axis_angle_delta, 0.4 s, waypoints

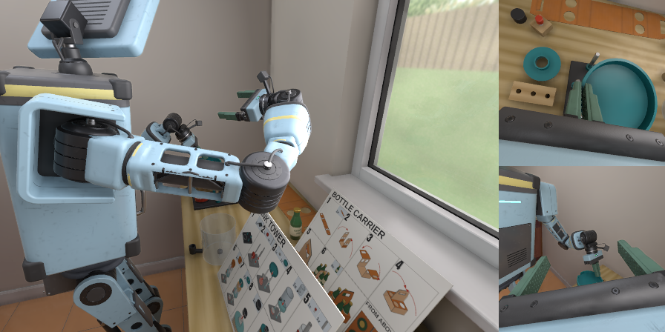R 416 -45 496, -44 89 -7, 81 43 41, 110. L 420 261 214, 56 -19 -80, -32 -95 0, 5. Base. Camera 35 -798 641, 47 79 -40, 86 -51 -1

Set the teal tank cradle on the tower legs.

right position: 0.0 0.0 -0.1; rotation: -0.07 0.97 -0.22 0.1
left position: 1.2 -6.5 -2.0; rotation: -0.04 0.00 -1.00 8.7; gripper: 0.0
